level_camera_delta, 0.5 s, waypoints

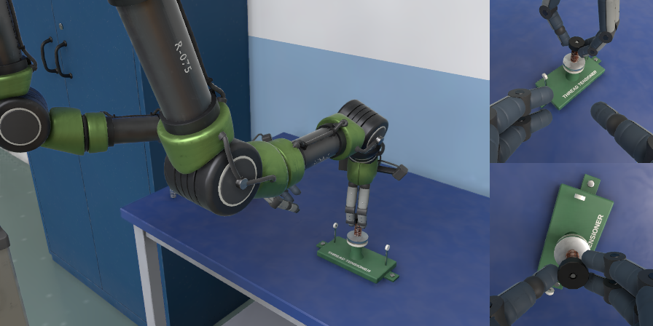R 215 597 967, 0 100 -1, -35 -1 -94, 19, tips 0 -19 145, 12 18 146, -12 17 146. L 76 557 972, 79 62 -1, -1 0 -100, 34, tips 0 26 146, 12 -25 146, -12 -25 146. Base. Camera 708, -1 44 90, 100 3 0

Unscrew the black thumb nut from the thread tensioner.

R498500499501361501485t500512496i500492498m500493498 L500500500500500500501t500499499i500500500m500500500 B500500500
